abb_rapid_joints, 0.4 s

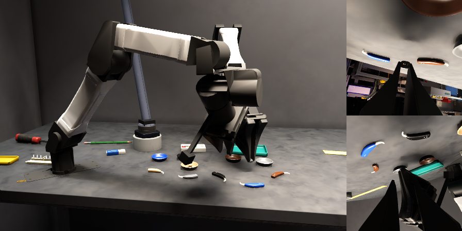R joints 30 40 61 76 44 -78, 398 3 99, -33 64 -69, -92 -37 9, 24. L joints 34 -9 139 8 104 16, 353 139 41, 66 -16 -73, 23 97 -1, 11. Camera 907 -462 321, -83 52 -20, 53 85 0
T_ROB_R: MoveAbsJ [30.1,39.7,60.8,76.1,43.9,-78.1], vmax, fine, tool0;
T_ROB_R: g_MoveTo 23.8;
T_ROB_L: MoveAbsJ [33.7,-8.5,139.2,8.3,103.6,15.7], vmax, fine, tool0;
T_ROB_L: g_MoveTo 11.0;

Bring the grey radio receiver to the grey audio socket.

T_ROB_L: MoveAbsJ [29.9,-8.0,139.4,5.7,89.8,2.1], vmax, fine, tool0;
T_ROB_L: g_MoveTo 8.8;
